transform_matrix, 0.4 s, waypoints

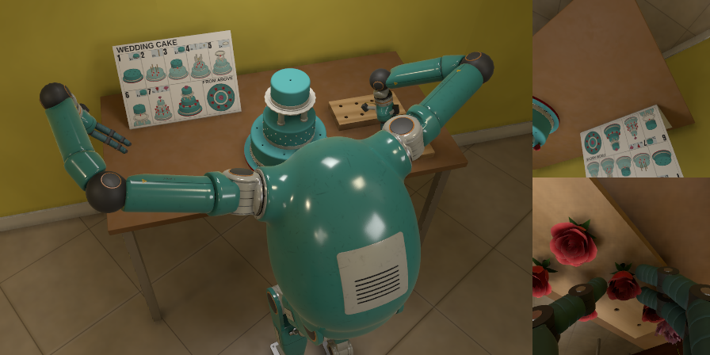R 356 -402 777, -20 -20 -96, 70 -72 0, 25, tips 0 -21 146, 12 21 147, -12 21 147. L 450 540 1026, 25 -24 -94, 69 72 0, 126, tips 0 102 126, 12 -101 129, -12 -102 128. Base. Camera -726 485 2104, 61 -24 -76, -37 -93 0
right matrix: 0.685 0.699 -0.205 0.356 0.670 -0.715 -0.200 -0.402 -0.286 0.000 -0.958 0.777; gripper: 0.025; thumb: 0.000 -0.021 0.146; index: 0.012 0.021 0.147; middle: -0.012 0.021 0.147
left matrix: -0.678 0.691 0.250 0.450 0.649 0.723 -0.239 0.540 -0.346 0.001 -0.938 1.026; gripper: 0.126; thumb: 0.000 0.102 0.126; index: 0.012 -0.101 0.129; middle: -0.012 -0.102 0.128
base: 0.000 0.000 0.000

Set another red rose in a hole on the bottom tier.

right matrix: 0.687 0.698 -0.203 0.356 0.669 -0.716 -0.199 -0.403 -0.284 0.001 -0.959 0.775; gripper: 0.008; thumb: 0.000 -0.013 0.143; index: 0.012 0.014 0.145; middle: -0.012 0.016 0.145
left matrix: -0.678 0.691 0.251 0.449 0.648 0.723 -0.239 0.540 -0.346 0.001 -0.938 1.026; thumb: 0.000 0.102 0.125; index: 0.012 -0.103 0.129; middle: -0.012 -0.102 0.129
